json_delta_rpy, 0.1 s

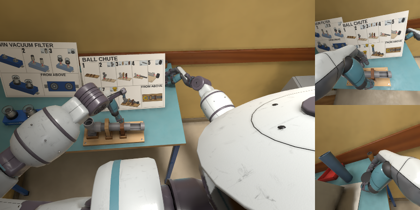R 843 -38 816, 18 80 -57, 98 -21 1, 27, tips 24 23 154, 23 87 155, 9 55 88. L 485 242 1012, -11 -33 -94, -93 -30 22, 61, tips 21 -17 153, 30 -98 154, 5 -99 155. Base. Camera -41 171 1803, 57 -11 -81, -12 -99 5

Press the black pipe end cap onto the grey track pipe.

{"right": {"grip": 0.10, "middle": {"middle_x": 0.0, "middle_y": 0.1, "middle_z": -2.0}}}
